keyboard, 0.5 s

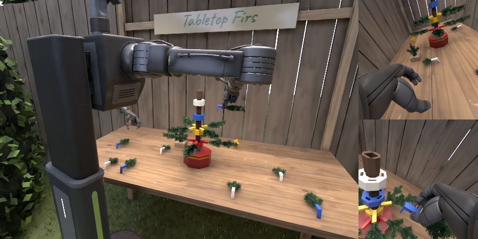R 215 210 924, -28 96 10, 34 0 94, 7, tips 13 27 104, 21 46 105, 5 47 105, -8 35 47, -18 35 43. L -297 412 1192, 4 94 -35, -99 -2 -15, 45, tips 13 -10 105, 19 -68 105, 5 -68 105, -9 -34 56, -18 -33 50. Base. Camera 541, 0 29 96, 100 0 0

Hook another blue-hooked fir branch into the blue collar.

R> a33 f7 w20 x7 middle 0 -2 -1 L> a54 f26 w4 k1 e18
